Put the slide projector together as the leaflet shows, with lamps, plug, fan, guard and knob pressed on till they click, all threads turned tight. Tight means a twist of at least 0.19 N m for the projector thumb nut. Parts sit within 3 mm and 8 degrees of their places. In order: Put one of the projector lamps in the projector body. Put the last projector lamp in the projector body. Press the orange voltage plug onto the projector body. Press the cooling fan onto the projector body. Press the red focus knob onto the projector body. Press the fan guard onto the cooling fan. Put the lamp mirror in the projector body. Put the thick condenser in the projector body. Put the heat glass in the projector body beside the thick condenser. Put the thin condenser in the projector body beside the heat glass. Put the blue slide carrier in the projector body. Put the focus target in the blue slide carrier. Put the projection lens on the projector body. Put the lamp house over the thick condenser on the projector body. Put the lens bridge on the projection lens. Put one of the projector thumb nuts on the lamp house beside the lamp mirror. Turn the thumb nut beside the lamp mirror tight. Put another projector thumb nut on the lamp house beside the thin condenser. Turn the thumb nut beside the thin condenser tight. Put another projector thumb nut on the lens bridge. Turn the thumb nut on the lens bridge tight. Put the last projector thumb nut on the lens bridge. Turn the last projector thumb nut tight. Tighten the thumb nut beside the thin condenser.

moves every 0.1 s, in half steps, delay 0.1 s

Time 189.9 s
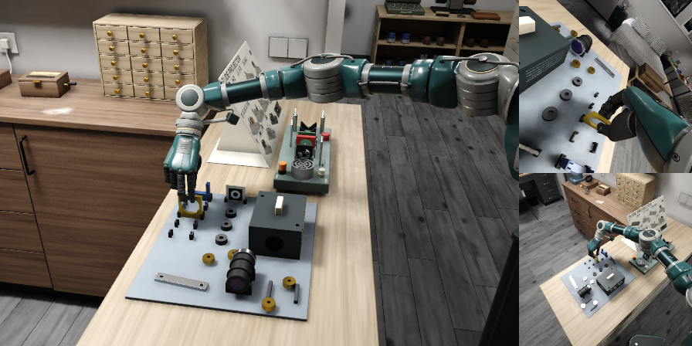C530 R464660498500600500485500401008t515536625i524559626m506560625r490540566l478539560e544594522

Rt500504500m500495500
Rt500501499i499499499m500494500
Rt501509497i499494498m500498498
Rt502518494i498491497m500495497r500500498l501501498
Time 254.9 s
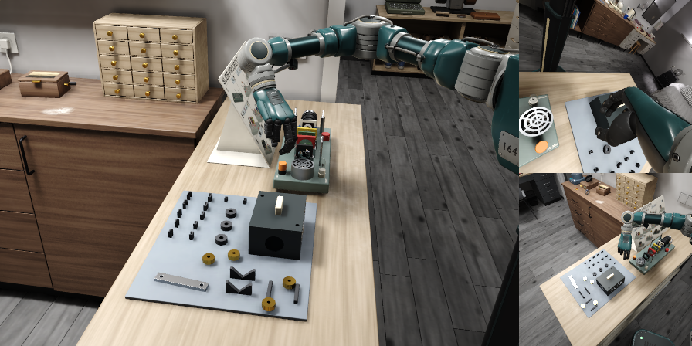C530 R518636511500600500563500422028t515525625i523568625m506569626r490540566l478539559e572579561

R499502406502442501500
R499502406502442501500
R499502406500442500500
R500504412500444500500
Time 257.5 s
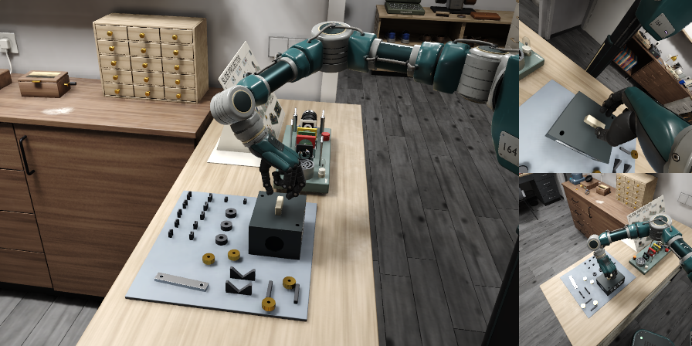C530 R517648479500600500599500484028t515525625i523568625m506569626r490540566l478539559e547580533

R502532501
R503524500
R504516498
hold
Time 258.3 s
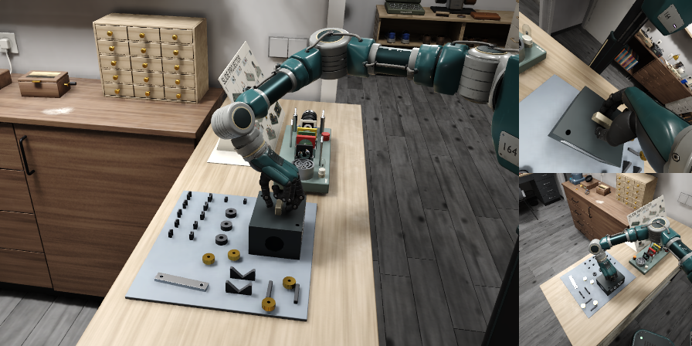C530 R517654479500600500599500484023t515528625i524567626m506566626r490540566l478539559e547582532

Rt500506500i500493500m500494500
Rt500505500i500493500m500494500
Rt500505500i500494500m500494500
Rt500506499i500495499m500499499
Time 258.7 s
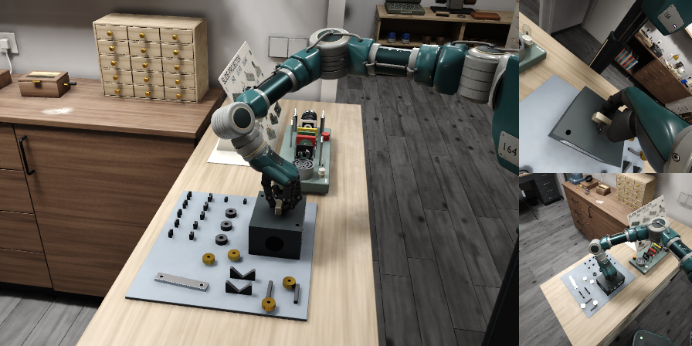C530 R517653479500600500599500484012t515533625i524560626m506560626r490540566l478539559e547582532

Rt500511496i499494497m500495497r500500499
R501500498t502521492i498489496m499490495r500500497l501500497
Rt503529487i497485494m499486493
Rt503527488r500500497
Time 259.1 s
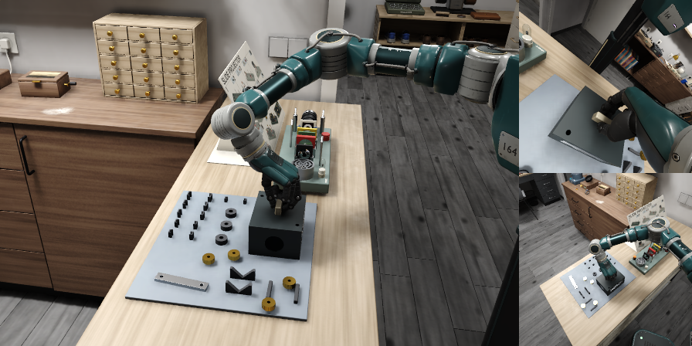C530 R516654479500600500599500484008t515536624i524559626m506559625r490540563l479539557e547583532

Rt503528488i497485494r500500497l501501497
Rt503527488m499486494r500500497
Rr500500497
Rr500500497l500500498
R504496498
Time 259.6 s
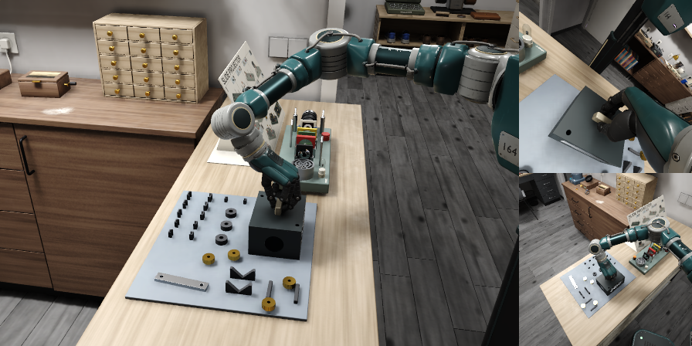C530 R516654479500600500599500484008t515536624i523559626m506559625r490540560l479540554e547582532

R504482498r500501497l500500498
R503468502500502500500
R502460517499516502500
R503458535500534500500r499501499l500501499
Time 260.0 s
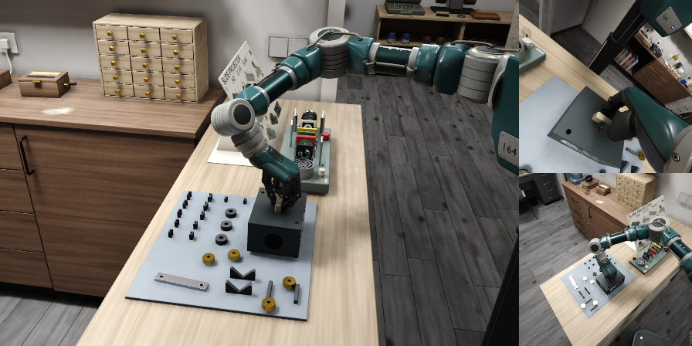C530 R516649480500600500598500480008t515536624i523559626m505559625r491541557l479540552e548581535

R504460551500548500500e539480558
R503464558500556500500
R504464561500560500500r500501499l500501499
R504466561498560499500
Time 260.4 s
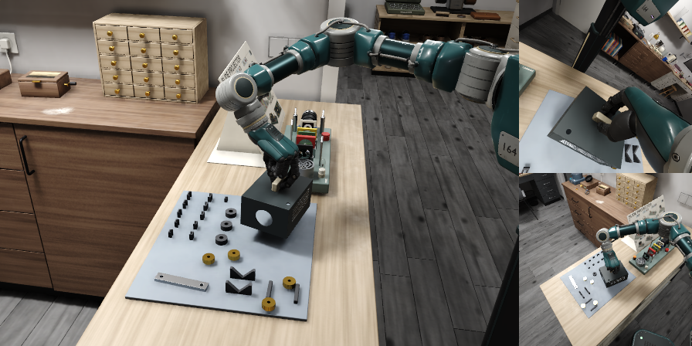C530 R517642491500600500586501448008t515536624i523559626m505559625r490542557l479541551e558578549

R504466561497560500500
R504466561500560500500
R505466562500562500500
R507466560500562500500
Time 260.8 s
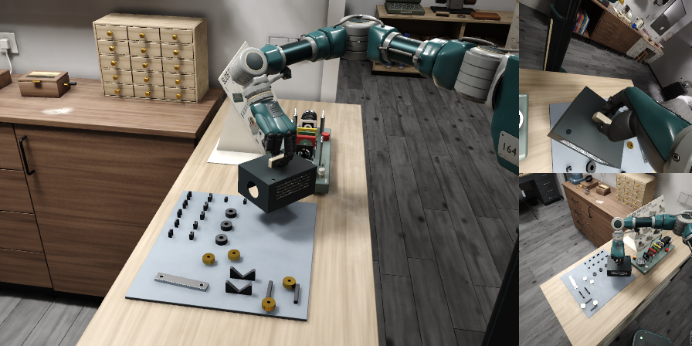C530 R517634506500600500549500413008t515536624i523559626m505559625r490542556l478542551e573579562

R509468560500560500500
R512470560498560499500
R512470560498560499500
R515470559499560502500
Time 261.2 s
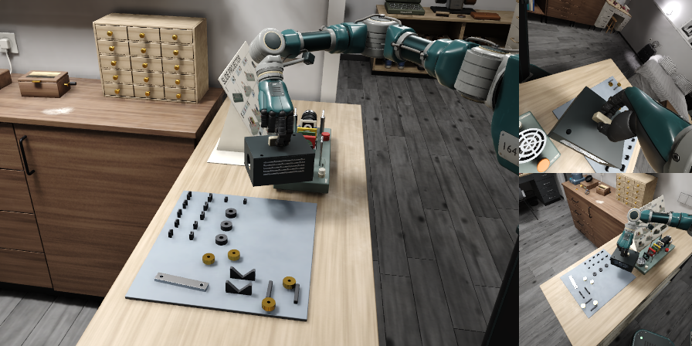C530 R519628519500600500506500400008t515536624i523559626m505559625r490542556l478542551e589582571

R517472556500560500500e579522525
R520474556500560500500e575528520
R520474556500560500500
R523476555500560500500
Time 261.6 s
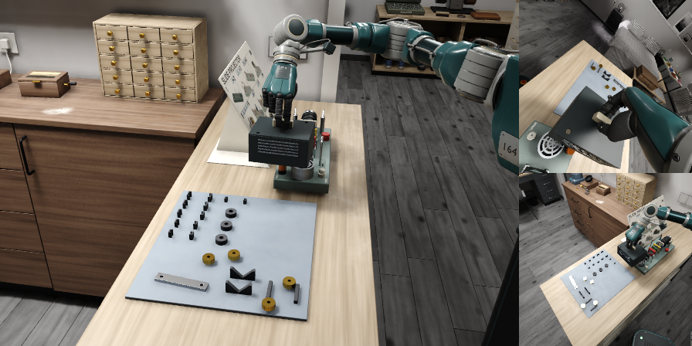C530 R522623532500600500462500408008t515536624i523559626m505559625r490542556l478542551e606587576

R529478555500560500500
R529476555500560500500
R531478554500560500500
R533480553500560500500e564514499
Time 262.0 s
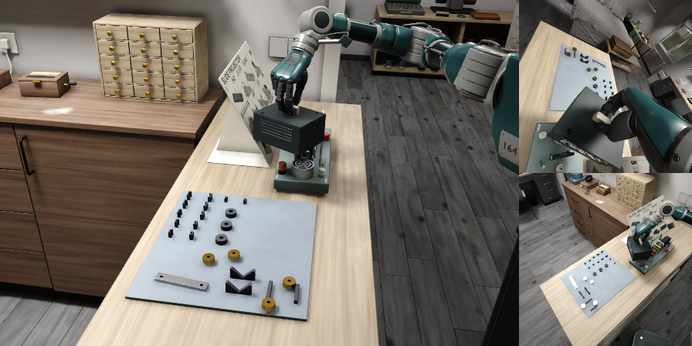C530 R528619544500600500425500434008t515536624i523559626m505559625r490542556l478542551e621589577

R534480551498562499500
R534480551498562499500
R534482551500560500500
R534482551500558500500e549500492
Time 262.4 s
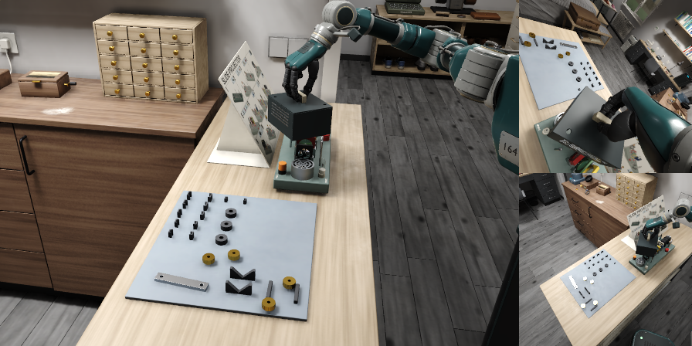C530 R534615554500600500405500468008t515536624i523559626m505559625r490542556l478542551e635590576

R532486547500556500500e539500492
R527494543500552500500
R520514530500536500500
R511532516500520500500
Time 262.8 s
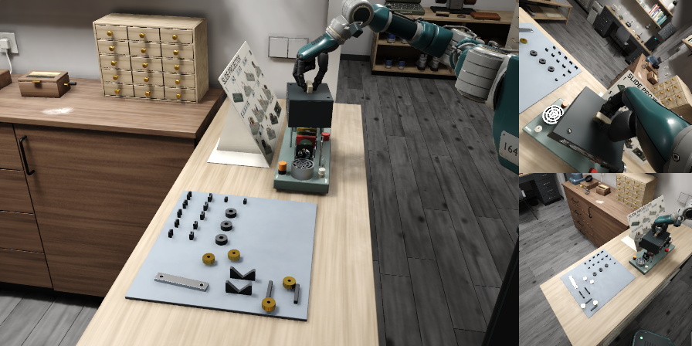C530 R541614565499600500400499509008t515536624i523559626m505559625r490542556l478542551e643590574

R505534504501510498500
R501522498
R500510497500500500500
hold
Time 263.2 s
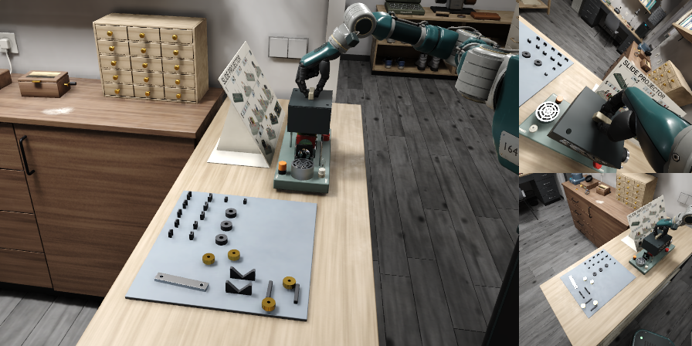C530 R541620566500600500401500514008t515536624i523559626m505559626r490542556l478542551e645590574

hold
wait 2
R500498497
R498498496
R496498495
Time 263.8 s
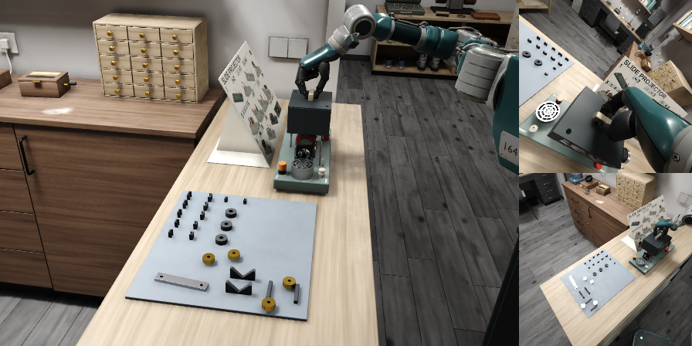C530 R541620566499600500401499514008t515536624i523559626m505559626r490542556l478542551e645590574

R498498496
hold
Rt502527488m500486493r500501500
hold
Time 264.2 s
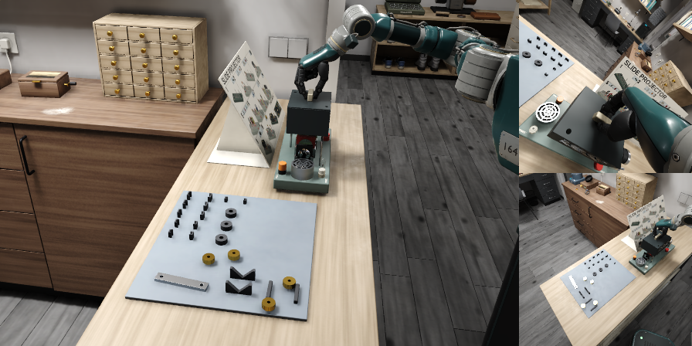C530 R541620566499600500401499514008t515536624i523559626m506559625r490542556l478542551e645590574

hold
hold
hold
R498502499502498501500
R496510499505498504500
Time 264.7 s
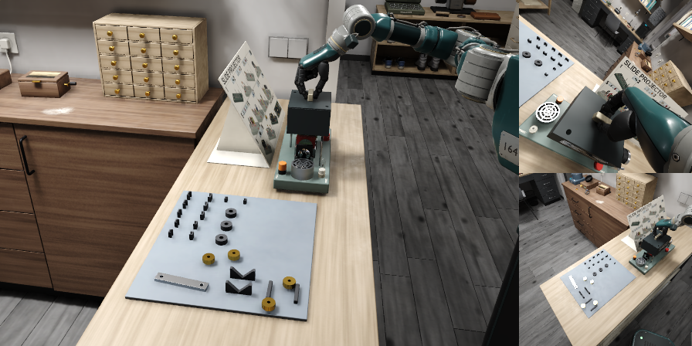C530 R540621566499600501401499513008t515536624i523559626m507559625r490543556l478542551e645590574

R496524499e504512498
R500538497e505514496
R500548497e505512496
R500552497
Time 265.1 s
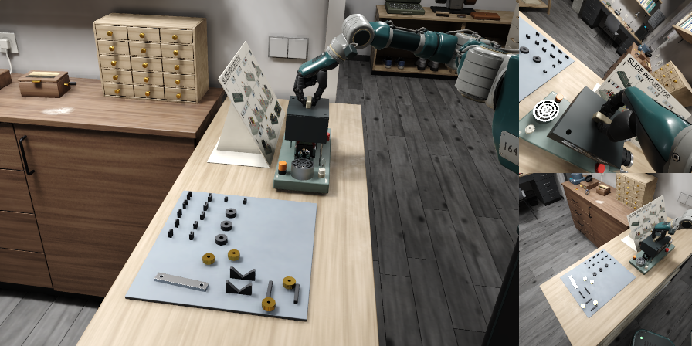C530 R540628566498600502401498513008t515536624i523559626m507559625r490543556l478542551e646592573

R500550497
R500544497
R500530497
R501518498
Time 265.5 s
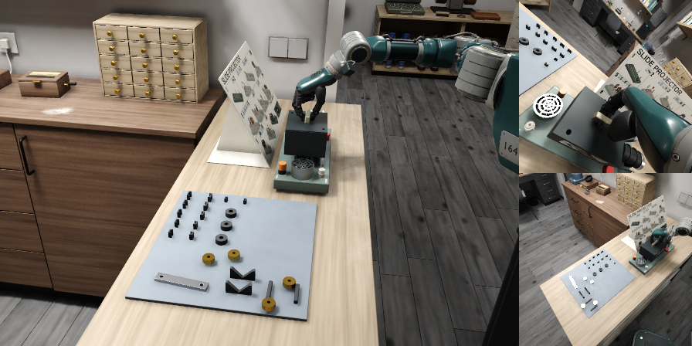C530 R540638566498600502401498513008t515536624i523559626m507559625r490543556l478542551e647593573

R501508498
hold
R500498497
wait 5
R501502496500502500500
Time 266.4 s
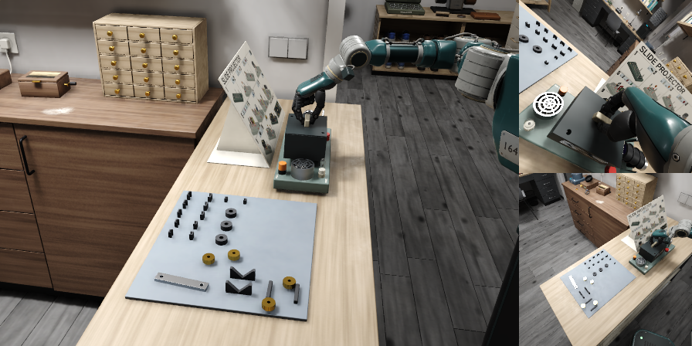C530 R540639567498600502401498513008t515536624i523559626m507559625r490543556l478542551e647593573

R499506494
R498508496500502500500e497508500
R500508497e496512499
R501508498e496506499
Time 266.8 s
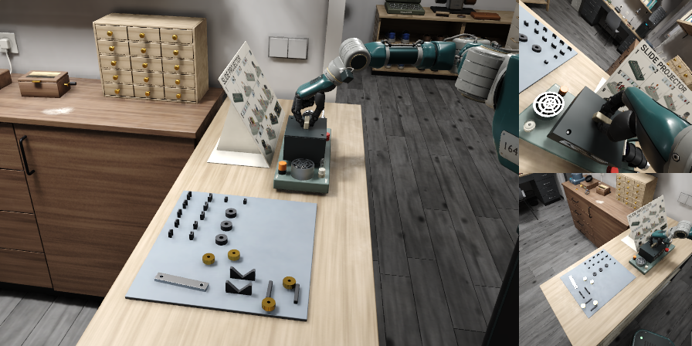C530 R540642566498600502401498514008t515536624i523559626m507559625r490543556l478542551e647595573

R501506498
R500504497
hold
hold
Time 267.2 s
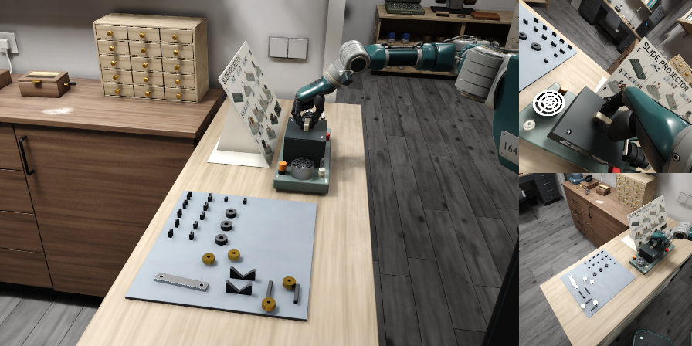C530 R540643566498600502401498514008t515536624i523559626m507559625r490543556l478542551e647595573

hold
R502504497
R502512497
R501514498
R500510497t502521492i499489496m499489495
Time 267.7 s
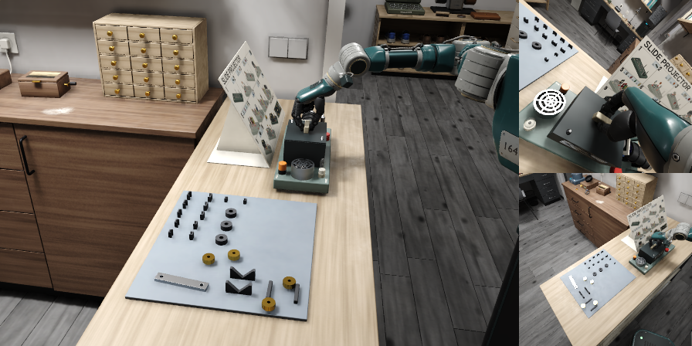C530 R540645566498600502401498514008t515536624i523559626m507559625r490543556l478542551e647595573

R500504497t500507498i500496499m500496498
Rt500499500i500501500m500501500
R500502497t500499500i499501500m500501500
Rt500498500i499502500m500502500
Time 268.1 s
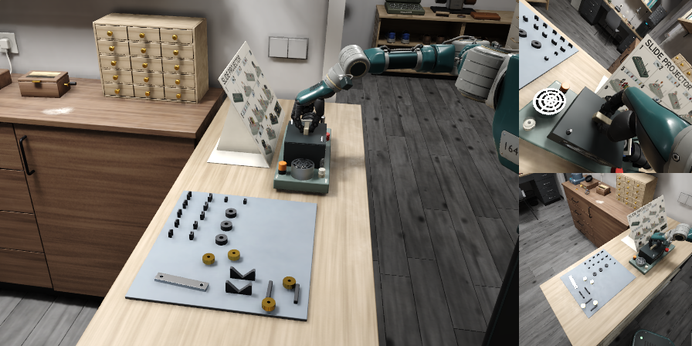C530 R540645566498600502401498514012t515533625i523561626m507561626r490543556l478542551e647595573

Rt500498500i499502500m500502500
Rt500494500i500506500m500506500r500499501l500499501
Rt500491500i501506500m500506500r500500503
Rt500490500r500499504l500499504
Rt500492500r500497505l500499504
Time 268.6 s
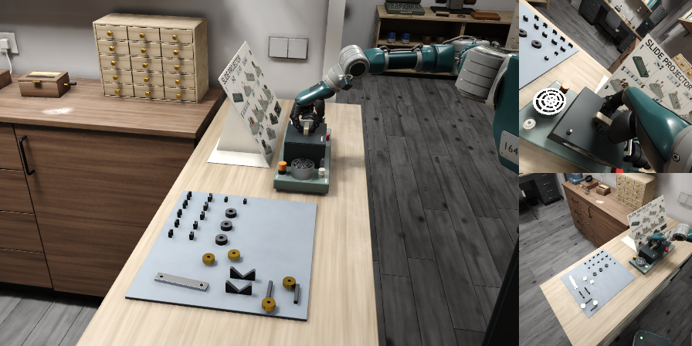C530 R540646566498600502401498514023t515529624i523566626m507566626r490543558l478541551e647595573

Rt500494500r500498506l501499506
Rr500500504
Rt500498500r500501503l501499504
R502498497r500500502l500500502
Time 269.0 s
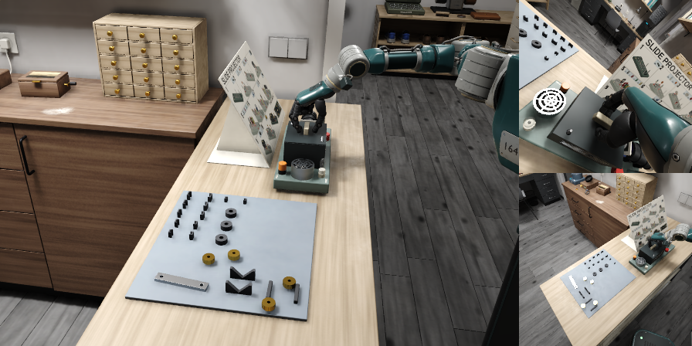C530 R540646566498600502401498514029t515523624i524567626m507567626r490541564l479539558e647595573

R502496497t500500501
R500496497t500501501l500500501
Rt500503500
Rt500503500
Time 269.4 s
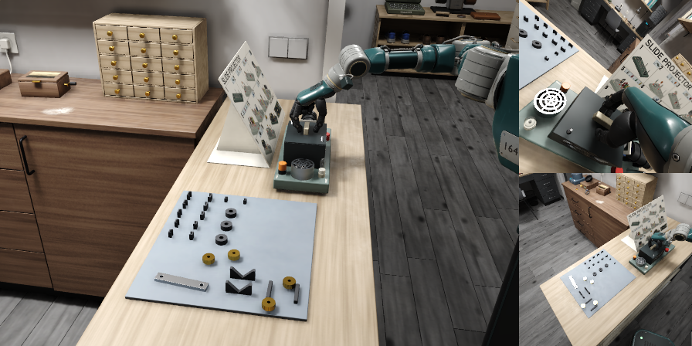C530 R540645566498600502401498514029t515523625i524567626m507567626r490540566l479539559e647595573

hold
R500496497t500499500i500503500m500503500
R499478494t500498500
R496458489500496500500
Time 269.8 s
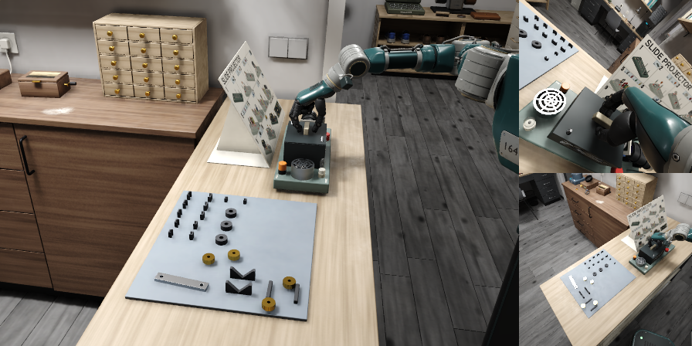C530 R540643566498600502401498514030t515524625i524569626m507569626r490540566l479539560e647594573

R484454468501484498500e478492509
R470460444501474498500e460498512
R457480427500466500500
R454500419500462500500
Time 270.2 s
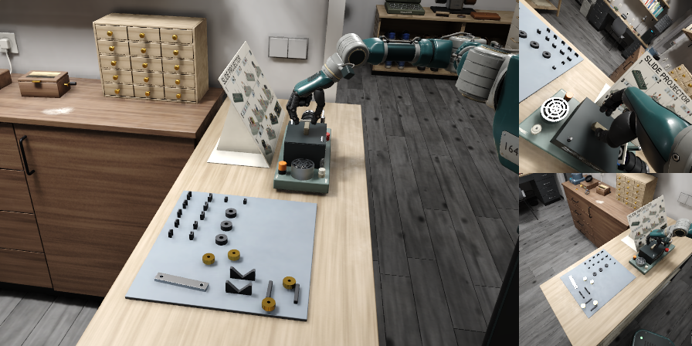C530 R535636558498600502400498501032t515523625i524570626m507570626r490540566l479539560e639593575

R455512418501462498500
R455512418500462500500
R453512416500460500500e422490506
R452510415500460500500e418492502
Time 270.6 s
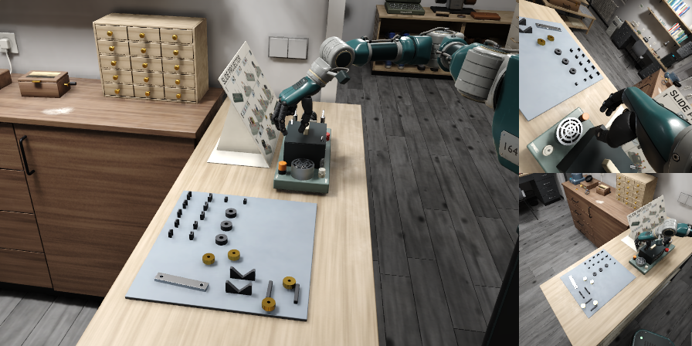C530 R524639539498600501405499468032t515523625i524570626m507570626r490540566l479539560e623590577

R451512412500462500500e410488496
R451514410500462500500
R449514406500462500500
R447516404500462500500
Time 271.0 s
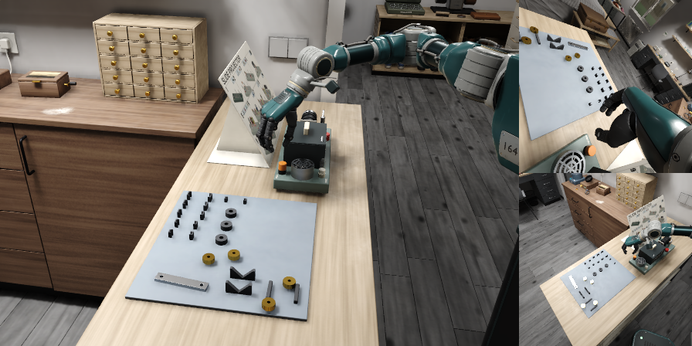C530 R513642520499600501418500442032t515523625i524570626m507570626r490540566l479539560e602586575

R447516401500464500500
R447516401500466500500
R447516401499468502500
R447516401499470502500
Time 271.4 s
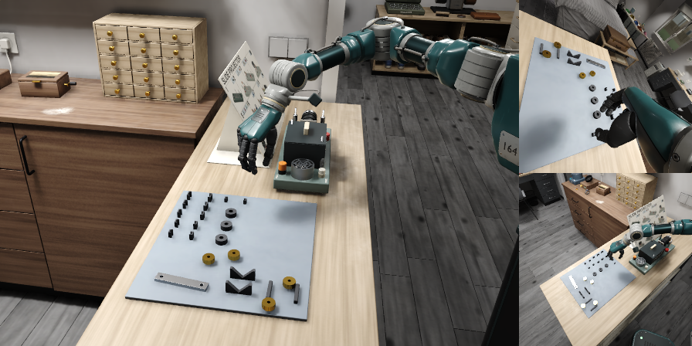C530 R502645502500600501434500425032t515523625i524570626m507570626r490540566l479539560e579581566

R449518403500474500500
R447518401500476500500e408490422
R449520403499478502500
R446518403500480503500
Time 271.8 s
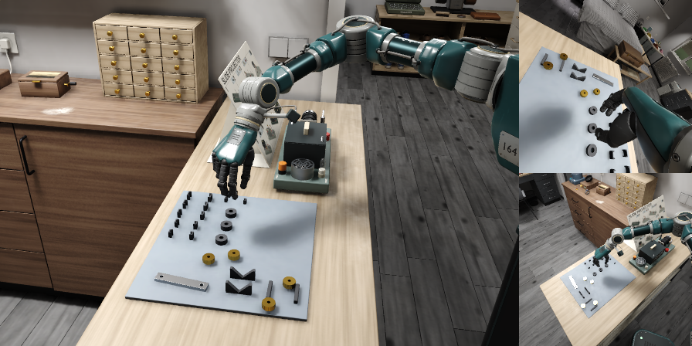C530 R488650478500600500452500412032t515523625i524570626m507570626r490540566l479539560e559579550

R449520403500482503500
R449520403499484502500
R449522403499486502500e443530396
R449522406502486501500e449530386
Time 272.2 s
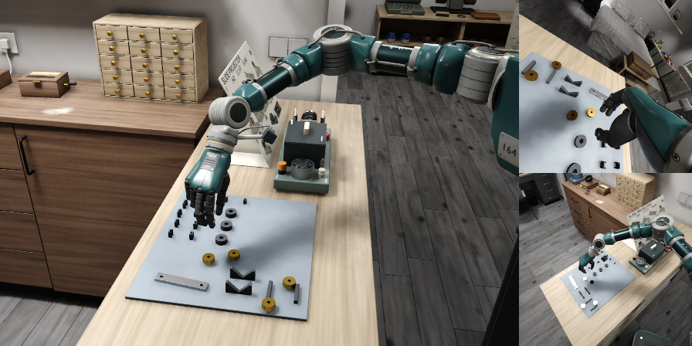C530 R478655460500600500462500408032t515523625i524570626m507570626r490540566l479539560e545584529

R451522410502486501500e460536381
R458526417499488502500e468540380
R471534440499490502500e484542399
R482538464500494503500
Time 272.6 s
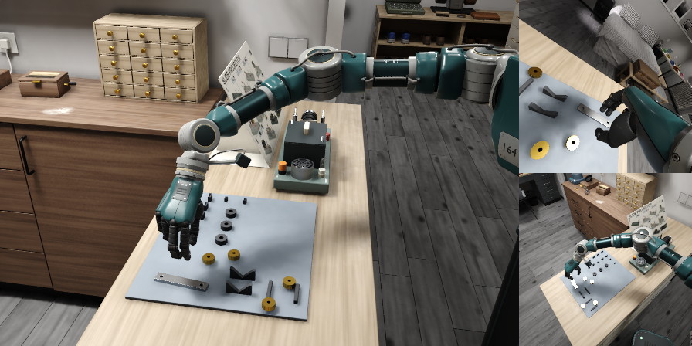C530 R467662440501600500472500404032t515523625i524570626m507570626r490540566l479539560e538591505

R495532486
R501522498
R503510502
R504504498
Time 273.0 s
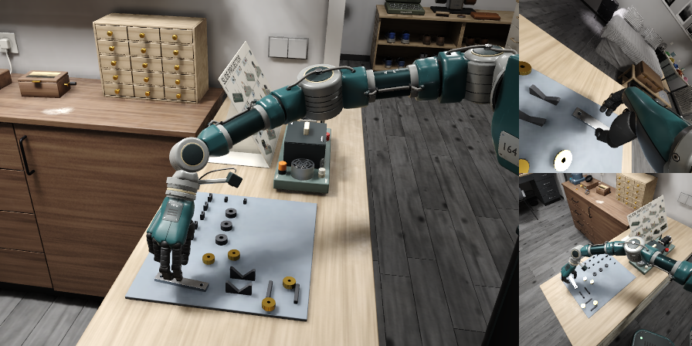C530 R465667439500600500473500404032t515523625i524570626m507570626r490540566l479539560e538595500

hold
hold
hold
hold
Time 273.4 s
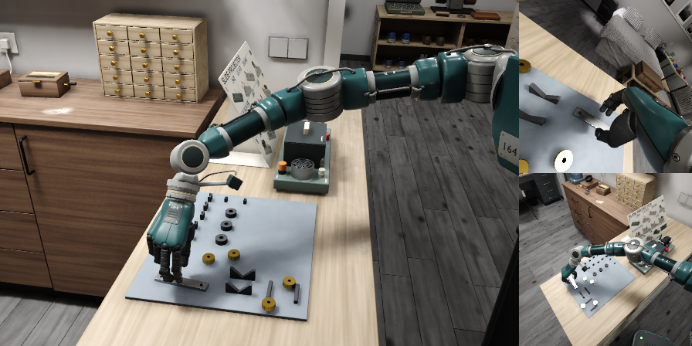C530 R465668438500600500473500404032t515523625i524570626m507570626r490540566l479539560e538596500

hold
R506496499
R509496502
hold
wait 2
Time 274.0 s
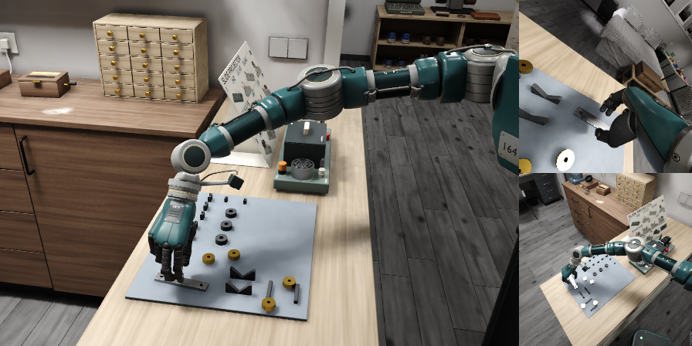C530 R466668439500600500473500404032t515523625i524570626m507570626r490540566l479539560e538595501

hold
hold
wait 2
R506514499496500502500
R507530500493502502500
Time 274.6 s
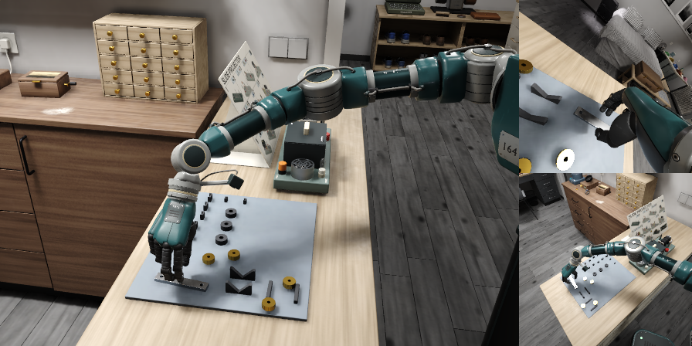C530 R466670439499600498473498404032t515523625i524570626m507570626r490540566l479539560e538596501

R507530500494502501500
R506518499
R505510496
R504502498
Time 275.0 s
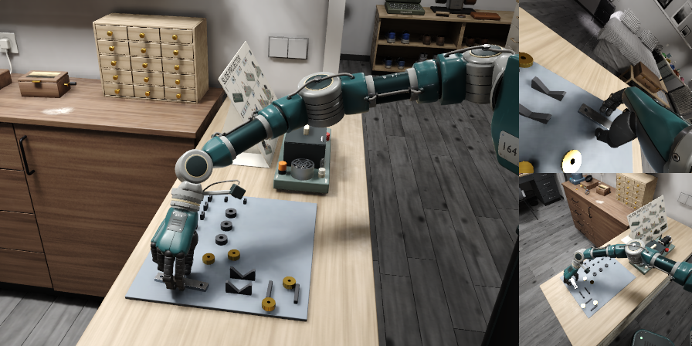C530 R467674439499600496472496404032t515523625i524570626m507570626r490540566l479539560e539600501

hold
Rt500504500i500495500m500496500
Rt500506500i500493500m500494500
Ri500493500
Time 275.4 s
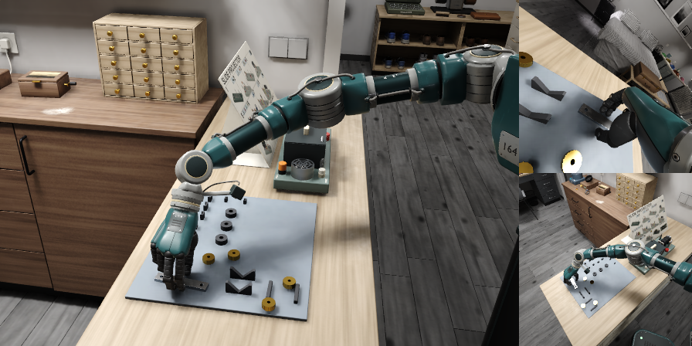C530 R467674439499600496472496404025t515526625i524565626m507566626r490540566l479539560e539600501

Rt500506500i500493500m500494500
Rt500505500i500493500m500494500
Rt500505499i500493499m500494499
Rt500501499i500498499m500494499
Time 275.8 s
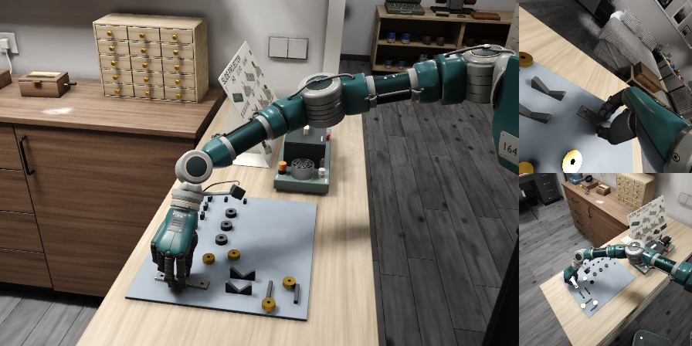C530 R467674439499600496472496404017t515528625i524560626m507560626r490540566l479539560e539600501

Rt501506499i499496499m500498499
Rt501512497i499495498m499497498r500500498l500500498
Rt502517496i499492498m499495497r500500497l501500497
hold
Rm500494498r500500497l501501497
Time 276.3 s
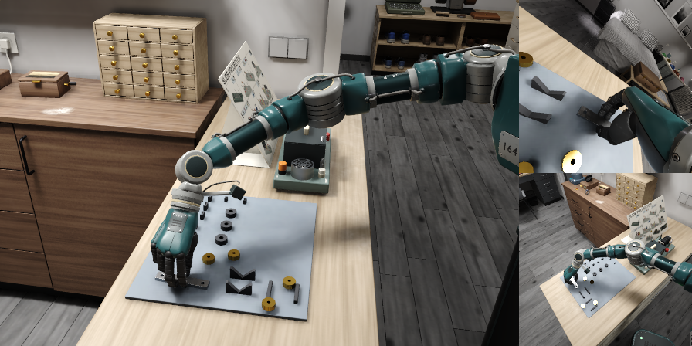C530 R467674439499600496472496404015t515530625i525559626m506560625r490540563l479539557e539600501

Ri498492497r500500497
Rl500500498
Rr500500497l500500498
R504498498
R506488499r500501497l500501498
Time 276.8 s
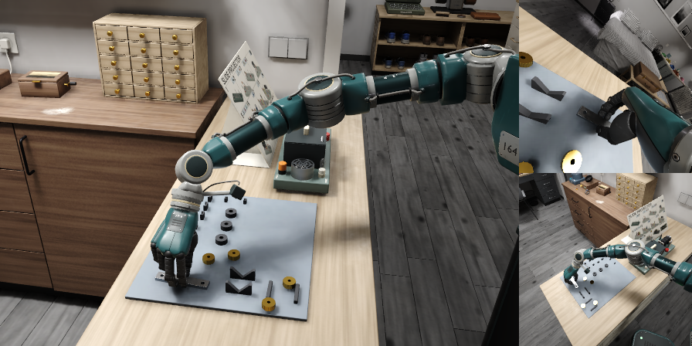C530 R467673439499600496472496404014t515529625i524559626m507559625r490540560l479540554e539600501

R506476499
R506472499t501506498i499497499m500497499l500501498
R504468498t500501500i500499500m500499500r499501499l500501499
R503476500t500502500i500498500m500499500
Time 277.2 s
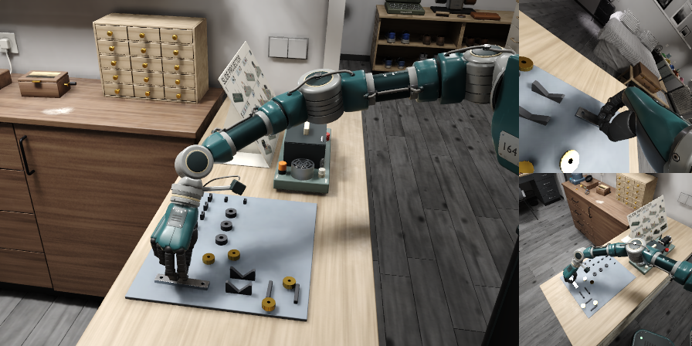C530 R467668439499600496472496404000t516541622i523553624m506554624r490541557l479541552e539597504

R503482500t499497503i501500502m500498502r500499509l500498508
Rt499498503i501499502
Rt499499502i501498501m500497501
Rt500504500
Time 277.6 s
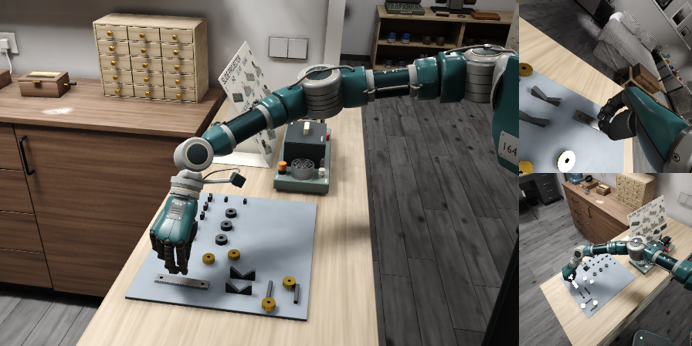C530 R467666439499600496472496404000t515539625i524553626m506553625r490540565l478539559e539596504

Rt500505498i499496499m500497499l501500500
Rt501510497i498495498m500495498r500500497l501500498
Rt502513495i498493497m500496498r500500498
Rt501510497i499498499m499496498r500500498
Rt500495501i501513503m498491489
